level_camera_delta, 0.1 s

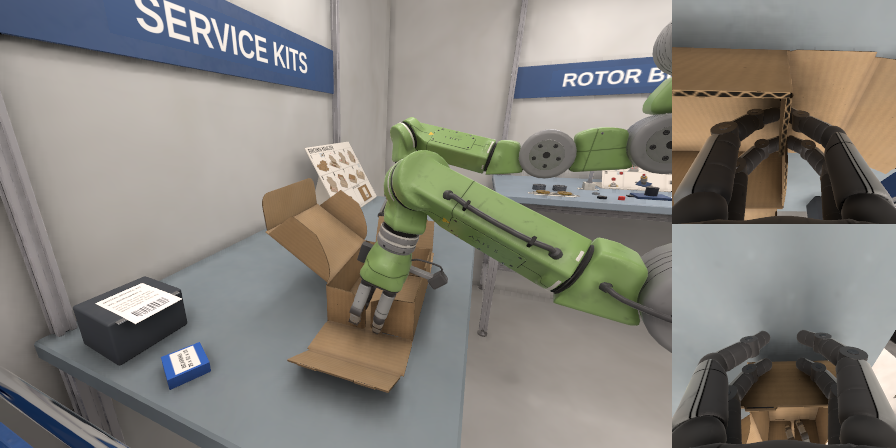R 167 280 783, -7 98 -16, 92 0 -39, 29, tips 18 -23 147, 18 22 147, -18 22 147, -18 -23 147. L 51 324 454, -25 96 9, -39 -1 -92, 0, tips 19 4 147, 18 -10 144, -18 -5 142, -18 9 144. Base. Camera 1207, 0 31 95, 100 2 0

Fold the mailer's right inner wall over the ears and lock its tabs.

R499541504501500500501t500500500i500501500m500500500r500500499 L503523500501500499500t501499501i500512494m500512494r500490496 B500500500
